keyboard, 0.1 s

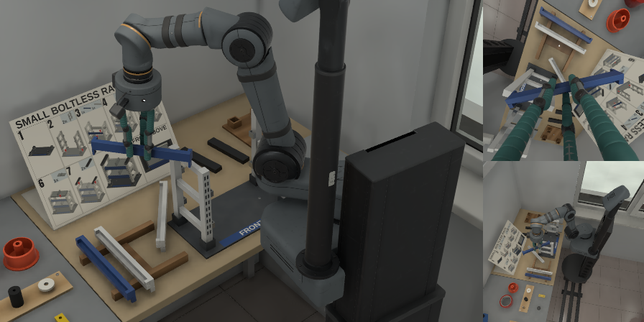R -247 1024 1410, -7 100 1, -95 -6 -31, 33. Base. Camera 1311, -1 60 80, 100 1 0

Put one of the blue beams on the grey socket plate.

> d18 r12 w5 q4 x33
